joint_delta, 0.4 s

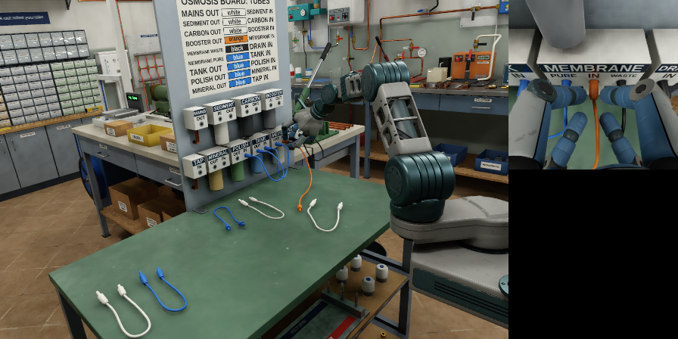R joints -48 86 35 76 -30 25 121, 742 -123 158, 73 0 -68, -48 -71 -52, 31, tips 0 -24 157, 25 0 157, 0 25 158, -25 0 158. Torso joints 578. Base. Camera -134 903 538, 69 -64 -34, -70 -71 -8

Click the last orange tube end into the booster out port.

R450568422540494521471515t500492501i507500500m500507500r492500500 T498 B500500500
